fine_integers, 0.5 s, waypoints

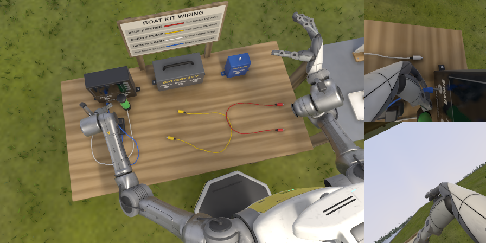R 590 -158 529, 79 60 -8, 58 -72 38, 104, tips 9 -10 133, 25 112 135, 7 113 135, -11 113 131. L 747 505 40, 56 -64 -52, -2 -64 77, 2, tips 17 -36 122, 19 -61 123, 7 -48 67, -11 -47 60. Base. Camera 249 306 1257, 25 -9 -97, -33 -94 0
59027,-15771,52938,-18965,-10914,-20032,10370,876,-995,13308,2490,11223,13492,653,11267,13535,-1138,11306,13135,74651,50538,4043,21808,2956,6823,216,1737,-3635,12176,1897,-6095,12319,686,-4848,6709,-1087,-4659,6005,0,0,0

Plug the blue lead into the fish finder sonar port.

59026,-15794,52936,-18962,-10909,-20029,10370,876,-995,13308,2489,11222,13493,653,11266,13535,-1140,11305,13136,75768,50410,4029,21818,2970,6833,0,1889,-5387,11506,2248,-4544,11466,686,-4917,6649,-1089,-4655,6013,-1,0,-1
